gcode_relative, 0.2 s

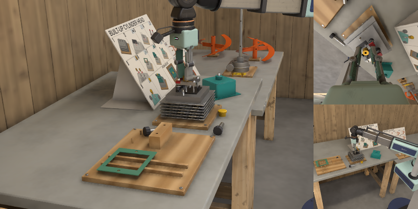R 568 474 132, 0 0 -100, 82 -57 0, 25. Base. Camera 208 1633 446, 34 -88 -32, -94 -35 -4

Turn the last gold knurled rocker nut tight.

G91 G1 X-1.5 Y-1.7 Z0.0 A0.0 B0.0 C15.8 S25.1
